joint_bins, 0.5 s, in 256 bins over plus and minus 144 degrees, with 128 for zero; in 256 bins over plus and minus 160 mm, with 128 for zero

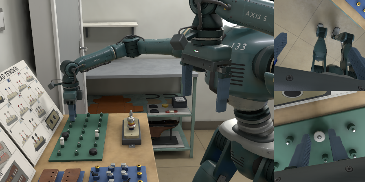R joints 81 65 -93 73 -90 78 -149, 489 -480 32, 0 0 -100, -40 -92 -1, 32. L joints 120 54 -90 116 117 -104 66, 359 211 300, 0 0 -100, 0 -100 0, 110. Torso joints 413. Base. Camera 772 729 518, -42 -86 -30, -90 44 -1

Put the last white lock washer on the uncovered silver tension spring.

128 128 128 128 128 128 128 32 128 128 128 128 128 128 128 255 128 128 128 128
